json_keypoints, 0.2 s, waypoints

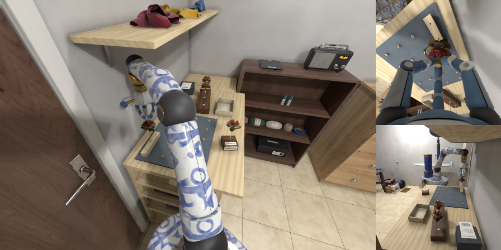R 590 -118 1054, 1 -1 -100, 91 -42 1, 13, tips 0 -15 146, 13 7 147, -12 7 146. Base. Camera 7 98 1504, 60 -48 -65, -62 -78 0
{"arm": {"points": [589.1, -116.9, 1174.2, 574.9, -111.3, 1054.1, 604.7, -125.1, 1054.4], "thumb": [0.0, -14.5, 146.1], "index": [12.6, 7.1, 146.6], "middle": [-12.4, 7.1, 146.5]}, "base": [0.0, 0.0, 0.000]}

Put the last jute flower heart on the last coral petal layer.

{"arm": {"points": [588.5, -115.2, 1170.9, 580.2, -112.3, 1050.8, 598.3, -120.8, 1051.0], "thumb": [0.0, -8.9, 143.5], "index": [5.7, 3.4, 143.0], "middle": [-5.5, 3.0, 142.8]}, "base": [0.0, -0.1, 0.000]}
